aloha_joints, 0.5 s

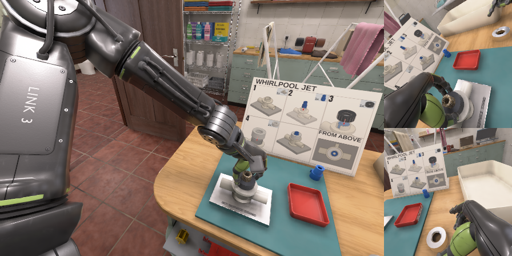R joints -13 54 26 125 -99 61 -137, 413 -293 84, 14 73 -67, 98 -18 1, 71, tips 15 -12 123, 15 104 124, 6 43 75, -10 40 66, -22 39 60. L joints 142 25 -145 121 82 -21 62, 446 77 108, 0 0 -100, -82 57 0, 42, tips 16 -17 124, 25 -74 125, 6 -73 125, -10 -43 56, -22 -42 51. Torso joints 351. Base. Camera 99 44 488, 71 43 -56, 52 -85 0
[2.485, 0.433, -2.533, 2.113, 1.435, -0.372, 1.083, 0.44, 0.016, -0.017, 0.124, 0.025, -0.074, 0.125, 0.006, -0.073, 0.125, -0.010, -0.043, 0.056, -0.022, -0.042, 0.051, -0.219, 0.939, 0.453, 2.178, -1.724, 1.062, -2.390, 0.74, 0.015, -0.012, 0.123, 0.015, 0.104, 0.124, 0.006, 0.043, 0.075, -0.010, 0.040, 0.066, -0.022, 0.039, 0.060, 0.351, 0.000, 0.000, 0.000]

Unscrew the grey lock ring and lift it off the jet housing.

[2.303, 0.337, -2.198, 2.106, 1.371, -1.170, 2.004, 0.28, 0.020, -0.054, 0.112, 0.022, -0.051, 0.119, 0.006, -0.053, 0.118, -0.010, -0.043, 0.056, -0.022, -0.042, 0.051, -0.222, 0.938, 0.456, 2.176, -1.721, 1.062, -2.395, 0.74, 0.015, -0.012, 0.123, 0.016, 0.106, 0.123, 0.006, 0.043, 0.075, -0.010, 0.040, 0.066, -0.021, 0.039, 0.060, 0.352, 0.000, 0.000, 0.000]
